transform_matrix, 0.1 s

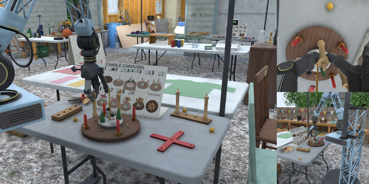R 514 85 166, 5 3 -100, 86 50 6, 10, tips 0 -18 174, 30 103 174, 0 16 176, -30 95 176. Base. Camera -179 -978 578, 65 69 -30, 72 -69 -1
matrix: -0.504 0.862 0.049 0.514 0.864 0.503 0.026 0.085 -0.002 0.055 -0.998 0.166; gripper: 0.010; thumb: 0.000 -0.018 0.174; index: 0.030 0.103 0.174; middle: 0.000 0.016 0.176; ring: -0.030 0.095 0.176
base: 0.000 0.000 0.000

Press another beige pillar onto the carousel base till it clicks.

matrix: -0.504 0.862 0.049 0.514 0.864 0.503 0.035 0.085 0.005 0.060 -0.998 0.162; gripper: 0.000; thumb: 0.000 0.007 0.163; index: 0.030 0.109 0.170; middle: 0.000 -0.021 0.156
